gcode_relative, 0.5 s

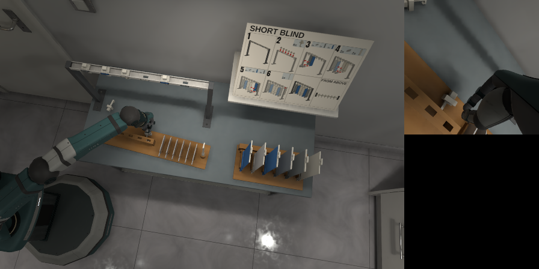R 571 495 84, 15 -42 -89, 14 90 -41, 0, tips 14 40 123, 18 53 126, 6 44 69. Base. Camera 853 171 1316, -3 27 -96, 99 16 1

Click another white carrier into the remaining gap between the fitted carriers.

G91 G1 X-4.3 Y3.6 Z-0.5 A17.8 B10.1 C-40.0 S14.9
M100 (thumb) 0.2 -13.5 0.7
M100 (index) -3.1 13.5 -0.4
M100 (middle) 0.0 0.5 4.0
